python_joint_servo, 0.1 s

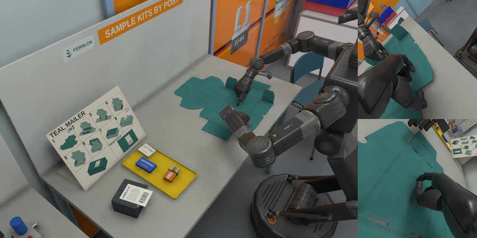R joints 79 33 -100 85 105 -38 -50, 490 -50 10, 14 3 -99, 4 100 4, 0, tips 33 78 94, 29 109 121, 5 40 64, -10 38 59, -22 37 55. L joints 53 62 -70 105 110 -59 -68, 362 195 23, -1 -11 -99, 9 99 -11, 30, tips 16 -16 107, 16 -78 108, 6 -44 74, -10 -40 66, -21 -39 60. Torso joints 327. Base. Camera -64 1311 1125, 45 -60 -66, -81 -58 -2
right.servo_j([1.373, 0.577, -1.743, 1.490, 1.835, -0.659, -0.880])
right.gripper.move(0.000)
right.move_thumb(0.033, 0.078, 0.094)
right.move_index(0.029, 0.109, 0.121)
right.move_middle(0.005, 0.040, 0.064)
right.move_ring(-0.010, 0.038, 0.059)
right.move_little(-0.022, 0.037, 0.055)
left.servo_j([0.932, 1.074, -1.221, 1.828, 1.920, -1.038, -1.187])
left.gripper.move(0.030)
left.move_thumb(0.016, -0.016, 0.107)
left.move_index(0.016, -0.078, 0.108)
left.move_middle(0.006, -0.044, 0.074)
left.move_ring(-0.010, -0.040, 0.066)
left.move_little(-0.021, -0.039, 0.060)
torso.move(0.327)
base.move(0.000, 0.000, 0.000)

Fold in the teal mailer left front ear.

right.servo_j([1.393, 0.536, -1.811, 1.474, 1.757, -0.671, -0.808])
right.move_index(0.030, 0.091, 0.125)
right.move_little(-0.021, 0.037, 0.055)
left.servo_j([0.916, 1.063, -1.228, 1.822, 1.904, -1.014, -1.184])
left.gripper.move(0.029)
left.move_thumb(0.015, -0.017, 0.107)
